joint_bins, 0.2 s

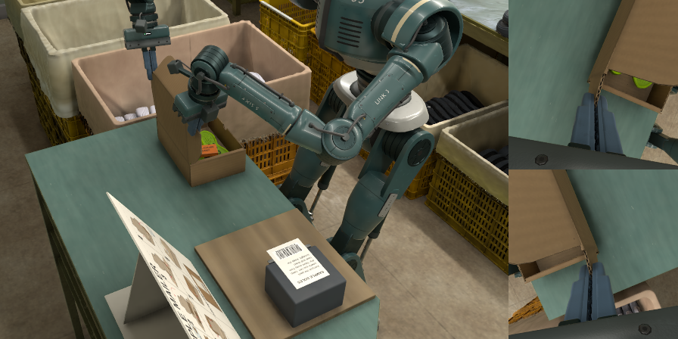R joints 98 55 -101 92 108 -71 -44, 510 -242 193, 7 32 -94, 98 -21 0, 1. L joints 62 15 -47 85 66 -100 -28, 520 28 191, 5 -34 -94, -99 -15 1, 1. Torso joints 414. Base. Camera 972 1055 966, -40 -67 -62, -87 50 2

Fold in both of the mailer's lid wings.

140 135 116 146 120 142 165 0 123 131 129 145 117 128 164 0 125 128 128 128
